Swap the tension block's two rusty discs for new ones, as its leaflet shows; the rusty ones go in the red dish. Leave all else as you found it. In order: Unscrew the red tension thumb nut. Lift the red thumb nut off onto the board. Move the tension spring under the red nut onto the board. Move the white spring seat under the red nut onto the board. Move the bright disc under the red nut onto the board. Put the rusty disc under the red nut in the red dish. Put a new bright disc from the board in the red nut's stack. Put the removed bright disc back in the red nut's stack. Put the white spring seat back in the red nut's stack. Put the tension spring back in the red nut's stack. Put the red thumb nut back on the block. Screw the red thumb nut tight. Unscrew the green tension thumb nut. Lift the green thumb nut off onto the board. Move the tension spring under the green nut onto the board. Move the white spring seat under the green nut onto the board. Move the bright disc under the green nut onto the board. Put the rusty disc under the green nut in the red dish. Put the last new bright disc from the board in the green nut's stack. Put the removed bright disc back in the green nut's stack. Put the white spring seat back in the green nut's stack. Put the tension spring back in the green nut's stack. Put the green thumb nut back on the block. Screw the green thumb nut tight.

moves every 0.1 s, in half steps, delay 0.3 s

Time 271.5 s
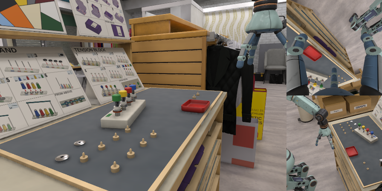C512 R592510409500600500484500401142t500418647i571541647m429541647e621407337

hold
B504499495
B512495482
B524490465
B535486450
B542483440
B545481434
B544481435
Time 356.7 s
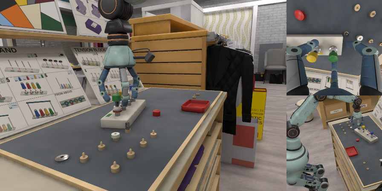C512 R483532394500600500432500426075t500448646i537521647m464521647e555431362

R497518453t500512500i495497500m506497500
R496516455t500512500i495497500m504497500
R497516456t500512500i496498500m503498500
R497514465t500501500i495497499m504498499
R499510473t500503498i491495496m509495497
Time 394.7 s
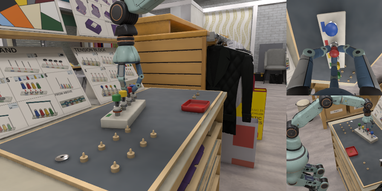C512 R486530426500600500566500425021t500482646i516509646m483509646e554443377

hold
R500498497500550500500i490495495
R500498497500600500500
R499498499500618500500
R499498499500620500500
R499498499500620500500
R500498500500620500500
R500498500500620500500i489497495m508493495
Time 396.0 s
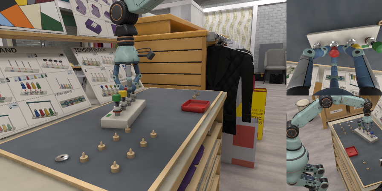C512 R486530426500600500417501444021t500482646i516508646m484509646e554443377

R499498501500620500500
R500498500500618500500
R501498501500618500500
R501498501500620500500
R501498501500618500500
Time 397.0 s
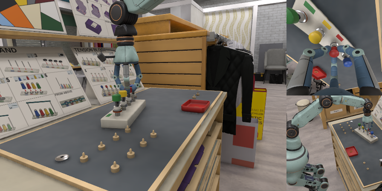C512 R486530426500600500508500600021t500482646i516509646m483509646e554443377

R501498499500620500500
R501498499500620500500
R501498499500618500500
R501498499500612500500t500506497i492498497m507495497
R501498499500568500500t500502499i497499499m502498499
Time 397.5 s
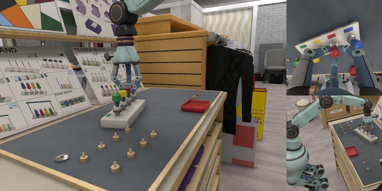C512 R486530426500600500594500535021t500482646i516509646m483509646e554443377

R500498497500524500500t500499500i501501500m499501500
Rt500497500i503502500m497502500
hold
Rm499501500
Rt500499500
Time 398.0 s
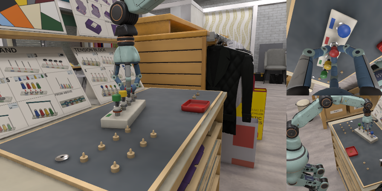C512 R486530426500600500592500461023t500481647i517509647m483510646e554443377

hold
Rt500499500i501501500
Rt500499500m499500500
hold
R500500500500492500500t500499500
R500500500500450500500
R500500500500406500500
R500500500500384500500
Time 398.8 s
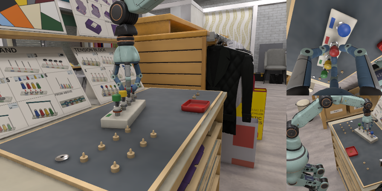C512 R486530426500600500592500462030t500477646i520511647m480511646e554443377

R500500500500382500500
R500500500500382500500
R500500500500380500500
R500500500500378500500
R500500500500380500500
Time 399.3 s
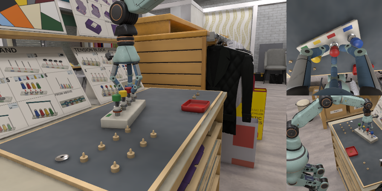C512 R486530426500600500587500549030t500477646i520512647m480511646e554443377

R500500500500380500500
R501500501500380500500
R501500501500382500500
R500500500500382500500
R500500500500382500500
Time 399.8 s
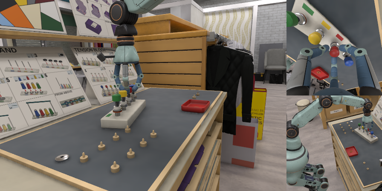C512 R486530426500600500492500600030t500477646i520512647m480511646e554443377

R500500500500380500500
R500500500500380500500
R500500500500380500500
R500500500500380500500
R500500500500382500500
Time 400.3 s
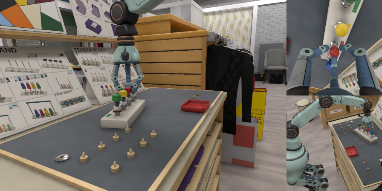C512 R486530426500600500407500537030t500477646i520512647m480511646e554443377

R500500500500382500500
R500500500500380500500
R500500500501380501500
R500500500501382501500
R500500500501380499500
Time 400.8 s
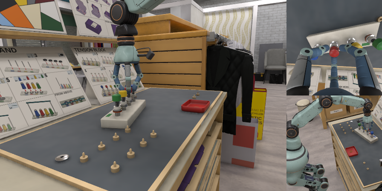C512 R486530426500600500427500432030t500477646i520512647m480511646e554443377

R500500500501382499500t500505500i496498500m504498500
R499500499500380500500
R500500500500388500500t500505500i496498500
R500500500500430500500t500499500i496497500m504498500
R499500499500474500500t500501500i499499500m501500500
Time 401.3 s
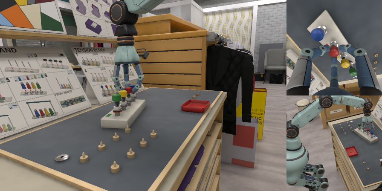C512 R486530426500600500529500404026t500479646i519511647m482510646e554443377

Rt500505498i496497498m504498498
Rt500509496i491495495m508496496
Rt500508497i492495496m507496497
R500500500
R500500500500528500500i492495496m507496497
R500500500500574500500
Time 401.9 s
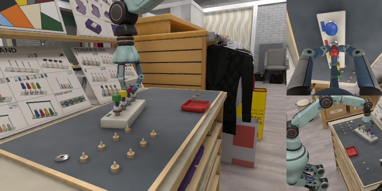C512 R486530426501600500566500425022t500481646i516509647m484509646e554443377

R500500500500608500500
R500500500500618500500
R500500500500620500500t500508497i490496495m507494496
R500500500500618500500t500508496i489495494m508493495
R500500500500618500500t500509496m509493495
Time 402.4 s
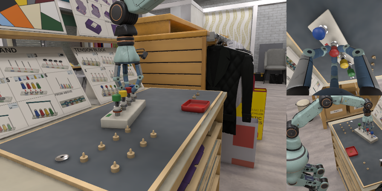C512 R486530426500600500513500401021t500481647i516509647m484510646e554443377

R500500500500620500500
R500500500500620500500i489495495
R500500500500620500500
R500500500499620501500
R500500500499620501500
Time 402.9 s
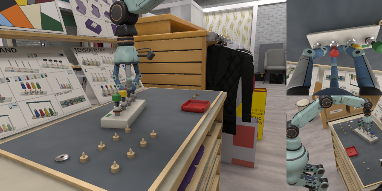C512 R486530426500600500417500445021t500481646i516509646m484509646e554443377

R500500500500618500500
R500500500500620500500
R500500500500620500500
R500500500499620501500
R500500500499620501500
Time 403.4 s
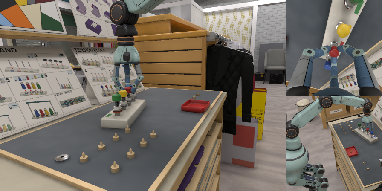C512 R486530426500600501414500551021t500481646i516509646m484509646e554443377

R500500500500618500500
R500500500500618500500
R500500500500618500500
R500500500500620500500
R500500500500620500500
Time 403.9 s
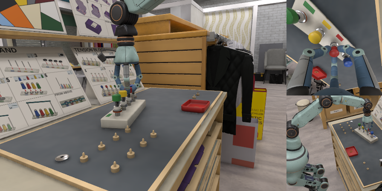C512 R486530426500600500509500600021t500481646i516509646m484509646e554443377

R500500500500620500500
R500500500500618500500t500507497i489498495m506492496
R500500500500618500500t500505498i490500497m504492497
R500500500500620500500
R499500499500594500500t500506498i489501497m504490497
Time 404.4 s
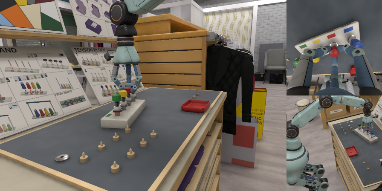C512 R486530426500600500594500535021t500482646i517507646m485511646e554443377

R499500499500546500500t500507497i489499496m504488496
R500500500500512500500t500508497i488498495m504486496
Rt500509496i487498494m503486495
hold
Rt500504498i494499498m503495498
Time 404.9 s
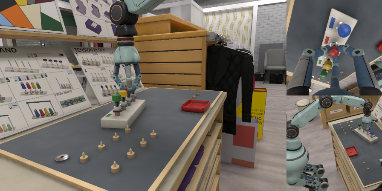C512 R486530426500600500592500462021t500481647i516509646m487512646e554443377

Rt500500501i500500501m500500501
Rt500498500i502501500m498501500
Rt500496500i503502500m496501500
Rt500496499i503502499
Rm497501500
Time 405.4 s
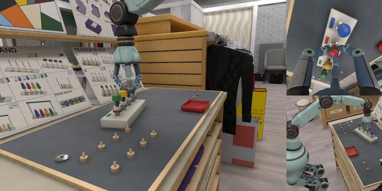C512 R486530426500600500592500461023t500480647i517509647m487514646e554443377

Ri502502500m497500500
Rm497499500
R500490500m497498500
R500472500
R497462491
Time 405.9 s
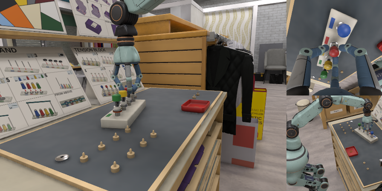C512 R486530426500600500592500461031t500476646i520511646m482514646e554443377

R495464477
R490474454500496500500
R486488426500488500500
R482500407500484500500
R481504403500482500500
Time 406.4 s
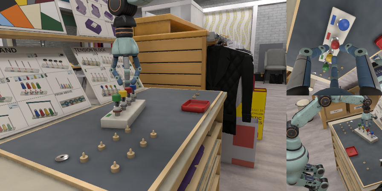C512 R485523423500600500592500461032t500476646i521512646m480512646e555440375

R483504417500482500500
R487504439499482499500
R491502464497486500500
R498502486
R500500497500498500500
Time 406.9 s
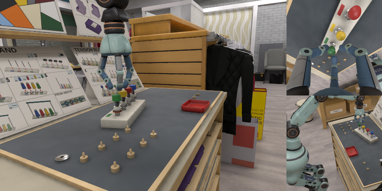C512 R480523400500600501597500476032t500476646i521512646m480512646e555433365

hold
hold
R501514501
R501528501t500504500i496498500m503498500
R499534501
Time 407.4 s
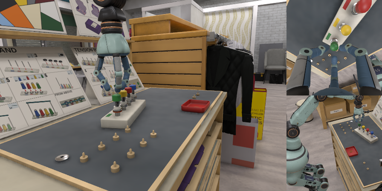C512 R479523397500600500598500481032t500476646i521512646m480512646e554432363

R499530501t500504500i496498500
R500518500t500504500i496498500m503498500
Rt500504500i500501500m499500500
Rt500502499i497498498m502498499
Rt500505497i493495496m507496497
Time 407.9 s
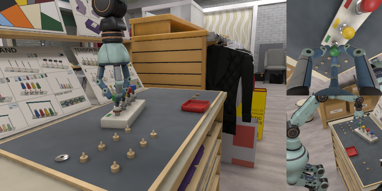C512 R479530397500600500598500481025t500480646i517510647m482511646e553435364

Rt500507496i489493494m510494495
Ri490494495
R500500500500492500500t500507497m508495496
R500500500500450500500
R500500500500406500500
R500500500500386500500
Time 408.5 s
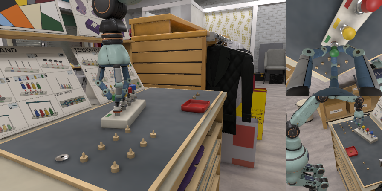C512 R479530397500600500598500482021t500481646i516509646m484509645e553435364

R500500500500382500500
R500500500500380500500i492493496m509497496
R500500500500378500500
R500500500500380500500
R500500500500380500500
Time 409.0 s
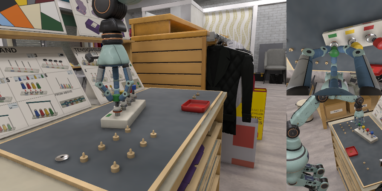C512 R479530397500600500575500566021t500481646i515509646m483509645e553435364

R501500501500380500500
R501500501500380500500
R500500500500380500500
R500500500500380500500
R500500500500380500500
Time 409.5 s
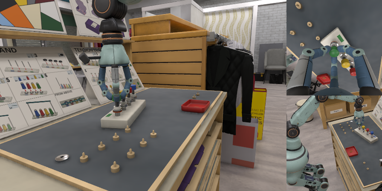C512 R479530397500600500472500596021t500481646i516509646m484509645e553435364

R500500500500382500500
R500500500500382500500
R500500500500380500500
R500500500501380501500
R500500500501380501500
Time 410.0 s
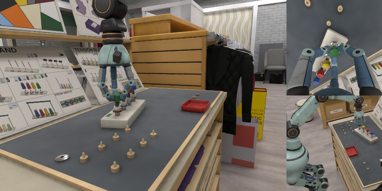C512 R479530397500600500401500517021t500481646i516509646m484509645e553435364

R500500500500382500500
R499500501500382500500
R500500500500380500500
R500500500501382501500
R500500500501380501500
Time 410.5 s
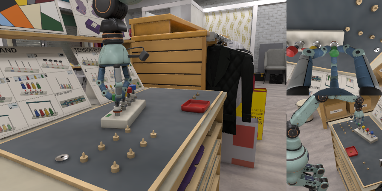C512 R479530397500600500442500418021t500481646i516509646m484509645e553435364

R500500500500380500500
R500500500500382500500
R500500500500388500500t500505498i494495497m507498498
R500500500501430501500t500502499i498498499m502499499
Rt500499500i501501500m499500500
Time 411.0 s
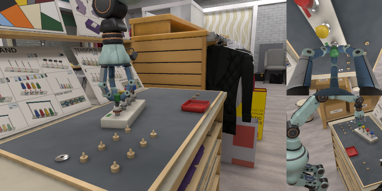C512 R479530397500600500549500413021t500481646i516509646m484509645e553435364

R500500500500496500500t500498500i502501500m498501500
hold
hold
R500500500500510500500
R500500500500550500500t500499500i502501500
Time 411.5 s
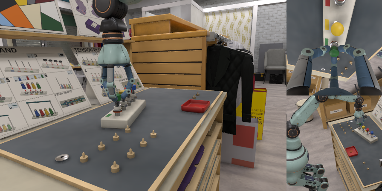C512 R479530397500600500580500440025t500479646i518510646m482510646e553435364

R500500500500594500500t500498501m499501501
R500500500500616500500
R500500500499618499500i501501501
R500500500499618499500
R500500500500620500500m499500500
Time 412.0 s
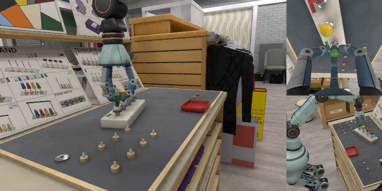C512 R479530397500600500544500410028t500478646i519511646m481511646e553435364

R500500500500618500500
R500500500500620500500
R500500500500620500500
R500500500500620500500
R500500500497620500500
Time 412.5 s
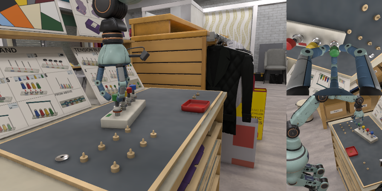C512 R479530397500600500438500421030t500477647i520512647m480511647e553435364

R500500500497618500500
R500500500500620500500
R500500500500620500500
R500500500500618500500
R500500500499618499500
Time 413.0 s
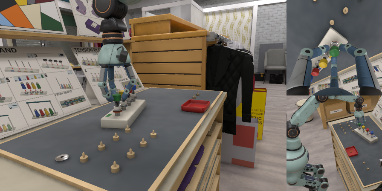C512 R479530397500600500402500522030t500477647i520512647m480511647e553435364

R500500500499620499500
R500500500500620500500t500505500i495497500m504498500
R500500500500618500500
R500500500500612500500t500505500i495497500m505498500
R500500500500568500500t500499500i499500500m505498500
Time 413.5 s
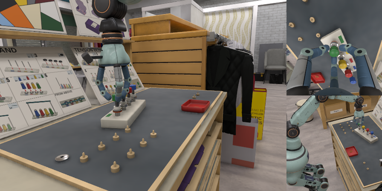C512 R479530397500600500477500597030t500477647i520512647m480511647e553435364

R500500500500524500500t500503499i495499498m503498499
Rt500507497i491496495m506495496
Ri490495495m508495495
R500500500500492500500
R501500499500450500500i491496496
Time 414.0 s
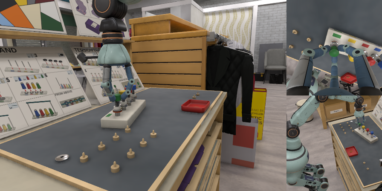C512 R479530397500600500541500591023t500481647i517509647m484510647e553435364

R500500500501406501500
R500500500501386501500t500507497
R501498499500380500500i490494496m510495496
R501500501500380500500t500508496i489494495m511495495
R501500501500382500500t500508496i488493494
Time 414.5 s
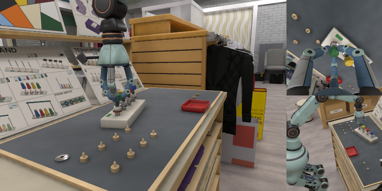C512 R479530397500600500495500600021t500482647i516509647m483509646e553435364

R501498501500380500500
R500500500500380500500
R500500500501382501500
R501498501501380501500
R500498503501380499500
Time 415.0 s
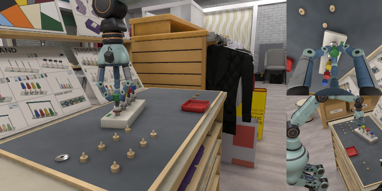C512 R479530397500600500408500538021t500482646i516509647m484510646e553435364

R499500501501380499500
R499498501500380500500
R499498501501380501500
R499500501501382501500
R500498500500380500500
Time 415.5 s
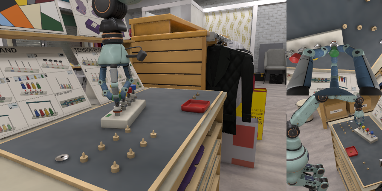C512 R479530397500600500426500433021t500482646i516509647m484510646e553435364

R499498501500380500500
R499500501501380501500
R500498500501380501500
R499498499500388500500t500506498i491495496m509496496
R499500499500432500500t500502499i497498499m503499499
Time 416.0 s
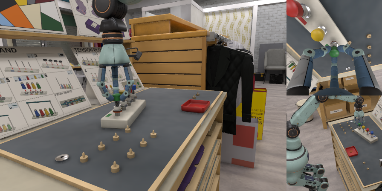C512 R479530397500600500527500404021t500482646i516509647m484510646e553435364

R500500500501474501500t500499500i501501500m499501500
Rt500497500i503502500m497502500
Rt500497500
Ri502501500
Ri502501500
